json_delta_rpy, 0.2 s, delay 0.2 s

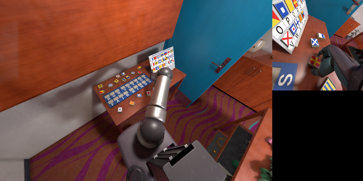R 536 -489 27, 17 -4 -99, -21 -98 0, 36, tips 15 12 125, 15 83 126, 6 44 74, -10 40 66, -21 39 59. Base. Camera 7 116 900, 52 -29 -81, -48 -88 0

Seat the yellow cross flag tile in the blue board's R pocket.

{"arm": {"position": {"x": 0.0, "y": 0.1, "z": 9.0}, "grip": 0.47, "thumb": {"thumb_x": 0.0, "thumb_y": 1.1, "thumb_z": -0.1}, "index": {"index_x": 0.1, "index_y": -1.8, "index_z": -0.3}}}
